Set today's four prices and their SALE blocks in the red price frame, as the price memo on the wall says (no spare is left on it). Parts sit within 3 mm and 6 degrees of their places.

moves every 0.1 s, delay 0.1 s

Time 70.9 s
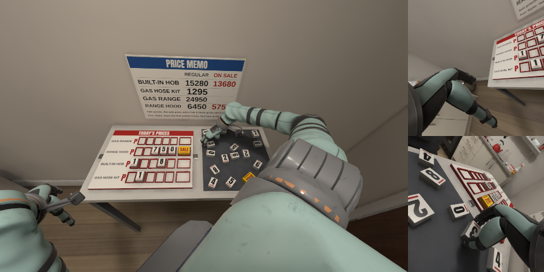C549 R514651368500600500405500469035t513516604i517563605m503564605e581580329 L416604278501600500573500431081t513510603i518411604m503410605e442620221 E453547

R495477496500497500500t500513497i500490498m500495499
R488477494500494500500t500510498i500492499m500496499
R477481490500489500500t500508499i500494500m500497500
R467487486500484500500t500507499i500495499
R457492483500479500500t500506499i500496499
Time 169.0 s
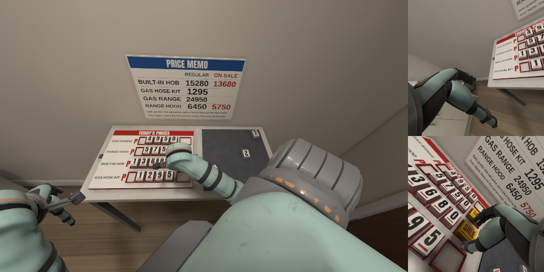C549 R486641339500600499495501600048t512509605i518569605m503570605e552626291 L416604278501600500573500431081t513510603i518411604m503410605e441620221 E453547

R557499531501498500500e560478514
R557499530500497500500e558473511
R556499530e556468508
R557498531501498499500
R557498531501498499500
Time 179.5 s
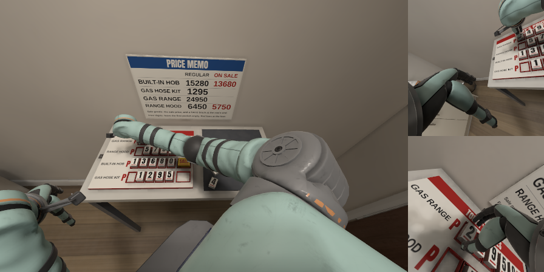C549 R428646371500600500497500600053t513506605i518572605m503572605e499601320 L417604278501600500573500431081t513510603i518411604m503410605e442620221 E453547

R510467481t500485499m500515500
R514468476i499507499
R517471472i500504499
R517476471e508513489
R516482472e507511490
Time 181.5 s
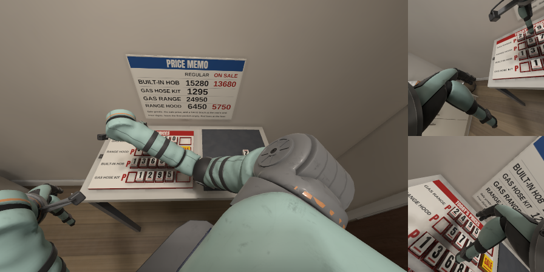C549 R440624350500600500497500600081t513490603i518589604m503589605e506613309 L417604278501600500573500431081t513510603i518411604m503410605e442620221 E453547

hold
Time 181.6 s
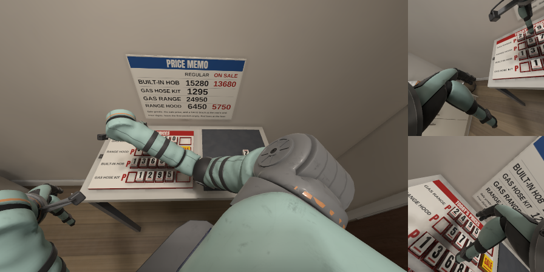C549 R440624350500600500497500600081t513490603i518589604m503589605e506613309 L417604278501600500573500431081t513510603i518411604m503410605e442620221 E453547

hold
hold
hold
hold
hold
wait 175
done
